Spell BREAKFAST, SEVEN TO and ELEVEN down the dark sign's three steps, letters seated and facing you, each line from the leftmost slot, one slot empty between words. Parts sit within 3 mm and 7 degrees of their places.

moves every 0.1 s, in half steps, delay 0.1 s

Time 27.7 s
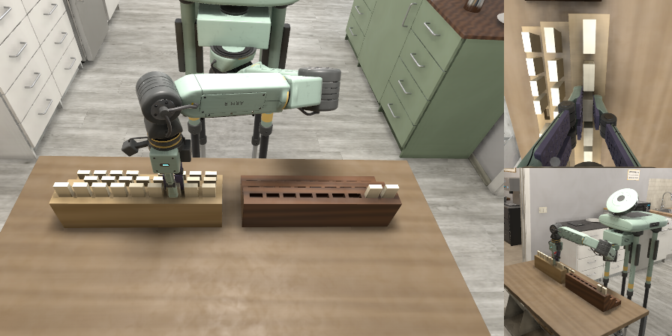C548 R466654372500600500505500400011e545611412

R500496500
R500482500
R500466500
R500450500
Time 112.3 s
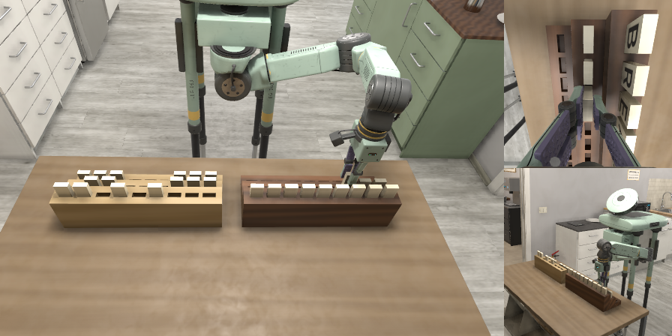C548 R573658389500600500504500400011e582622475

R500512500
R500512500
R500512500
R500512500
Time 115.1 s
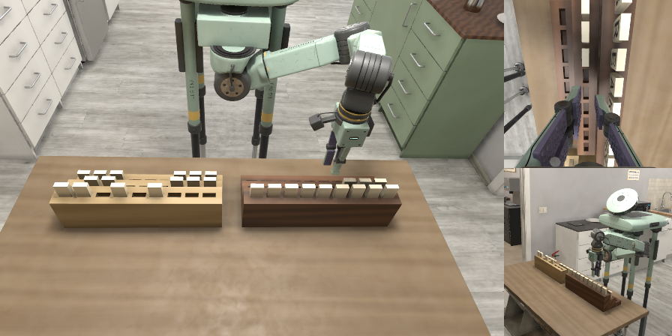C548 R556644386500600500504500400018e578613470

R389494488
R388494486
R388494486
R388494486
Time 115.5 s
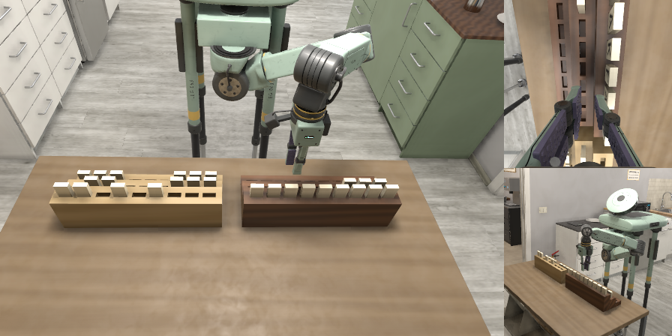C548 R533643384501600500504500400018e575609460

R388494486
R388494486e468494424
R388494486e464498422
R388494483e458504416
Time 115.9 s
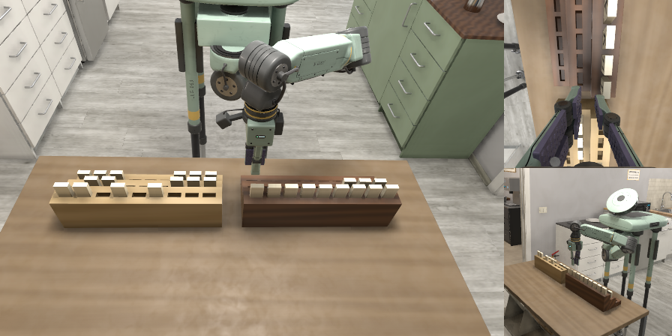C548 R509642381501600500504500400018e569605447

R388494486e451502415
R386494487e444498419
R388494486e437504418
R388494486e429500425
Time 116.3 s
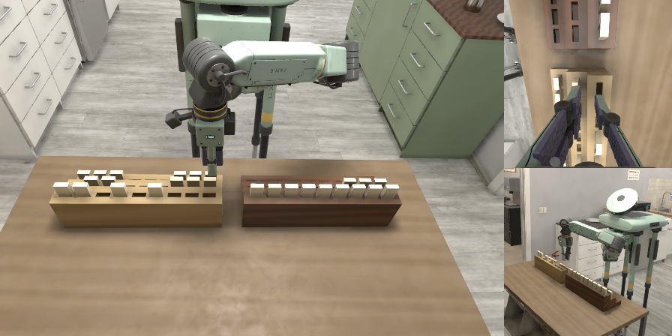C548 R485640378501600501504500400018e558604429

R392494486e425496434
R390492487e419506430
R390494487e414506438
R389496485
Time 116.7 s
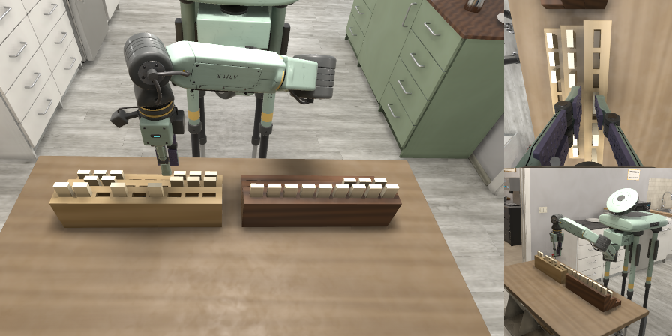C548 R461639375501600501504501400018e541605413

R389494485
R388492486
R388494486e398508463
R390500487e398522463
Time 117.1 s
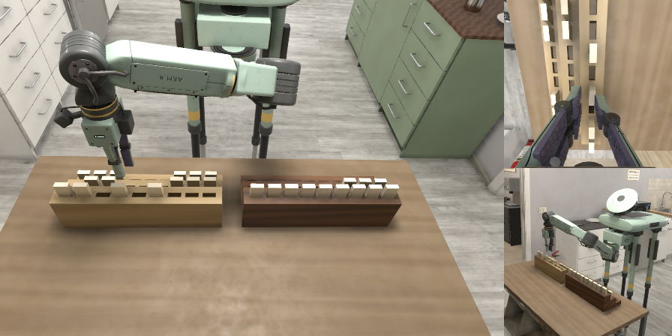C548 R437637372501600501504501400018e520603404

R399516487e408522473
R416528489
R451536493
R482534496
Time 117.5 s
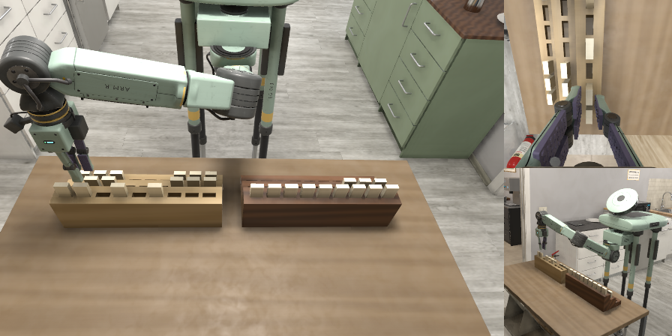C548 R417641370501600501504501400018e500607397

R500520496
hold
hold
R501504502
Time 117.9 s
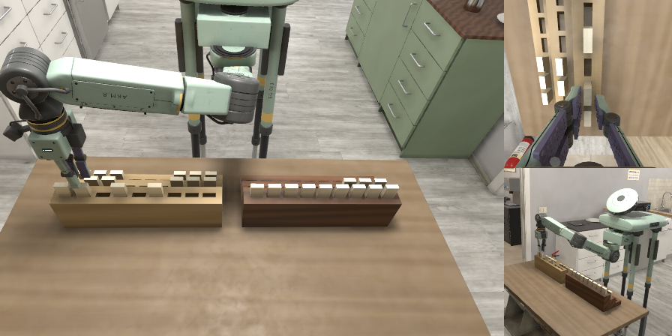C548 R416645369500600500504500400018e499609396

R501524502
R498546501
R500546500
R500532500
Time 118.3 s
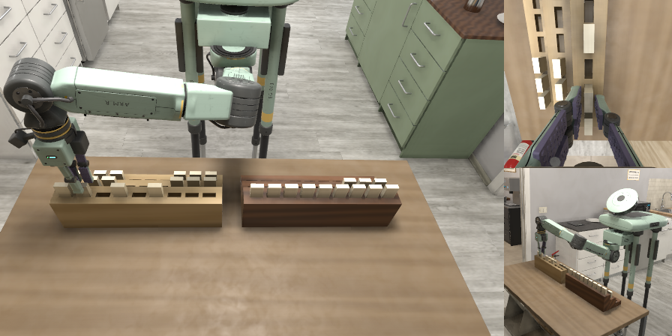C548 R416651369500600500504500400018e500611395

R500516500
hold
hold
R500500500500500500482
